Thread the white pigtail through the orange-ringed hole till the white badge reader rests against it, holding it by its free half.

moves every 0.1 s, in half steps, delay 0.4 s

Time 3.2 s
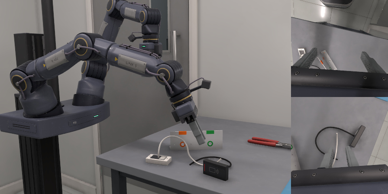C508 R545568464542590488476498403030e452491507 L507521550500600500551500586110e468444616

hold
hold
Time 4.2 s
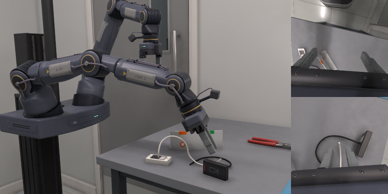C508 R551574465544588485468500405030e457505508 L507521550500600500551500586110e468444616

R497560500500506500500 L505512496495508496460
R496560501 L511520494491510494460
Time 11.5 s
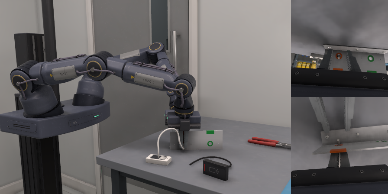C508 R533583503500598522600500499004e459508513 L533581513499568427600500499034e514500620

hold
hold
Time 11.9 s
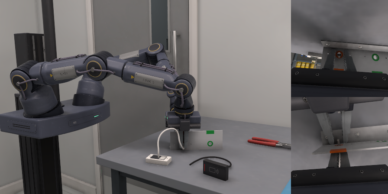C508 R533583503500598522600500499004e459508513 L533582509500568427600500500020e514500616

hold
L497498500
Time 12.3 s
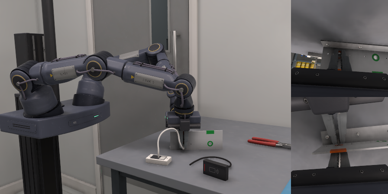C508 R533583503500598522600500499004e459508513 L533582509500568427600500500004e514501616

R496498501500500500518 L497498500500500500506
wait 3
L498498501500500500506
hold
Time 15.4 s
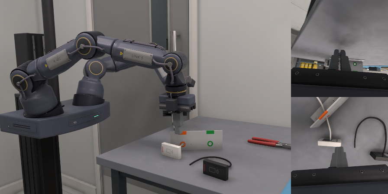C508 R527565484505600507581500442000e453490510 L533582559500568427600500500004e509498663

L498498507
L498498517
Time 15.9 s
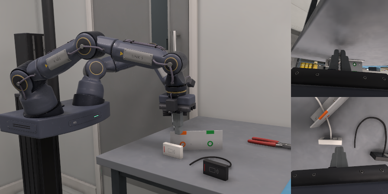C508 R527565484505600507582500442000e453490510 L533582560499568427600500500004e508498664

L497498535
L497498530
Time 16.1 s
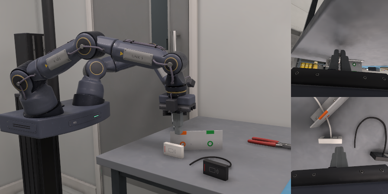C508 R527565484505600507582500442000e453490510 L533582563499568427600501500004e507498667

L498498527
L498498524
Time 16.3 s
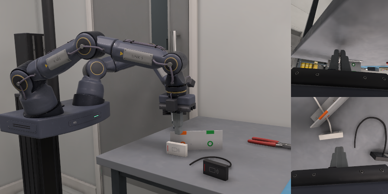C508 R527565484505600507582500442000e453490510 L533582566500568427600500500004e506499668

L497498522
L497500522
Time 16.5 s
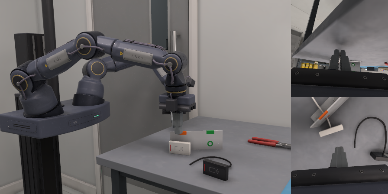C508 R527565484505600507582500442000e453490510 L533582571499568427600500500004e504499673

L499500521
L498498517
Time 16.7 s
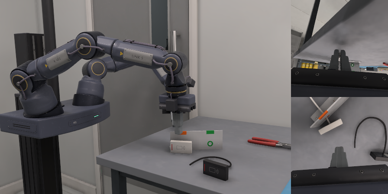C508 R527565484505600507582500442000e453490510 L533581573500568427600500500004e503499675

L497498512
L498498507
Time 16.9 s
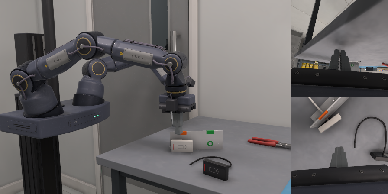C508 R527565484505600507582500442000e453490510 L533582576499568427600500500004e501499677

hold
hold
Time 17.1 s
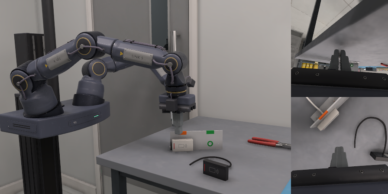C508 R527565484505600507582500442000e453490510 L533582578499568427600500500004e501499678

hold
R496494501502498499540 L497498492
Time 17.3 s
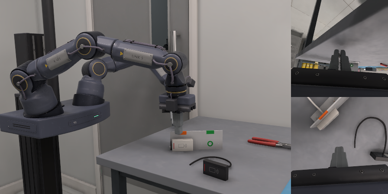C508 R527565484505600507582500442000e453490510 L533582579499568427600500500004e500499679

R496490501505496496500 L498498484502500499540
R498484501508494494500 L498498481502500499540
R498480501509494496500 L499498486499500498540
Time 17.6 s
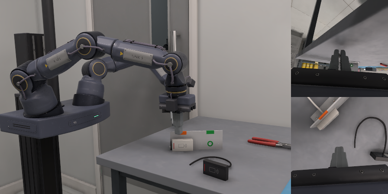C508 R527565484505600507582500442000e453490510 L533582579499568427600500500004e500499679

R498476501511492494500 L497498492499500498538
R498478504510492493500 L496496498500500500539
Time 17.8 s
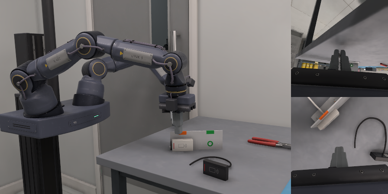C508 R527564484505600508582500443000e453489510 L533582578499568427600500500004e500499679

R497478502510492493500 L497482502
R497480502511492494500 L499464508
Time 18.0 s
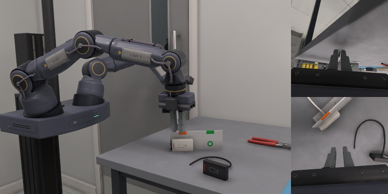C508 R527562484507599511583500445024e452489509 L533582576500568427600500500014e501499677

R498478501511492494500 L498442514
R497478502511492494500 L498428517
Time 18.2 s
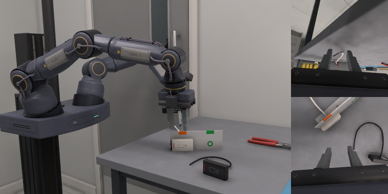C508 R527560484509598515585500447040e451489507 L533582575500568427600500500042e502499677

R498478504511492494500 L496422518
R497478502511492494500 L496422518
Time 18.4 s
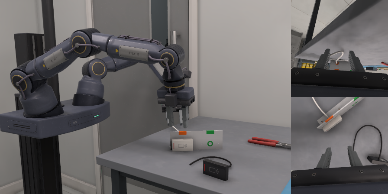C508 R527557485511597520587500451040e450488505 L533578576500568427600500500060e500496677

R497484502509494496500 L498436514
R498488501506496495500 L498452511
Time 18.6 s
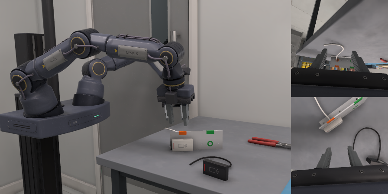C508 R527555485512596524588500453040e449488504 L533571578500568427600500500060e497491679

R498494501503498498500 L499476506
L498490501
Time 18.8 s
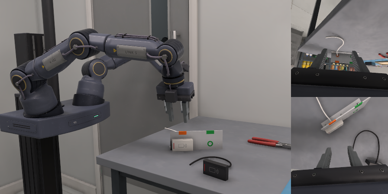C508 R527554485513595527589500455040e449489503 L533565579500568427600500500060e495488679

L497498500
hold
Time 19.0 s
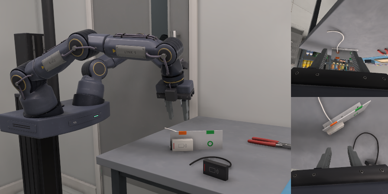C508 R527552485514594530590500457040e448489502 L533558581500568427600500500060e492484680

hold
hold
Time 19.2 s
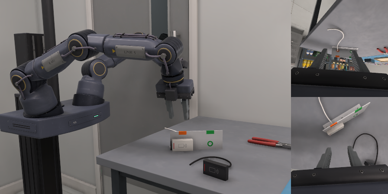C508 R527552485515594531591500458040e448490502 L533557581500568427600500500060e491482681

hold
hold
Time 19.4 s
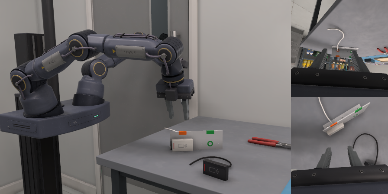C508 R527552485515594531591500458040e448490502 L533557581500568427600500500060e491482681

hold
hold
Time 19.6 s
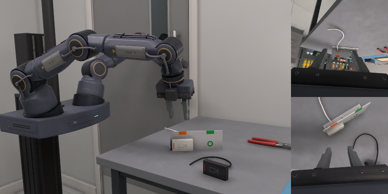C508 R527552485515594531591500458040e448490502 L533557581500568427600500500060e491482681

hold
hold
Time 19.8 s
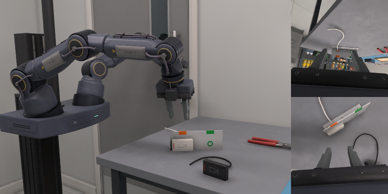C508 R527552485515594531591500458040e448490502 L533557581500568427600500500060e491482681

hold
hold
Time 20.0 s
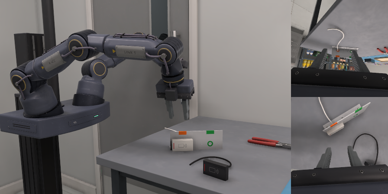C508 R527552485515594531591500458040e448490502 L533557581500568427600500500060e491482681

done
